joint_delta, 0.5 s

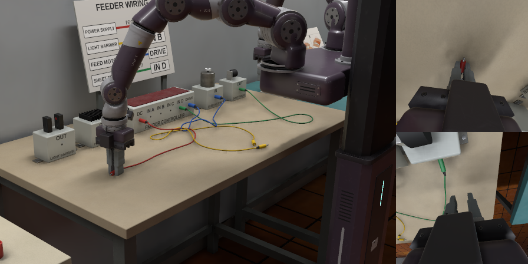R joints 20 35 30 89 1 25 -21, 438 -322 102, 0 0 -100, 1 -100 0, 28. L joints 54 69 5 80 0 27 46, 337 562 12, 0 0 -100, 98 17 0, 11. Torso joints 819. Base. Camera -709 1496 613, 60 -73 -33, -77 -64 2

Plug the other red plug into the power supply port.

R500500500500500500499500 L497472500520501508497490 B500500500
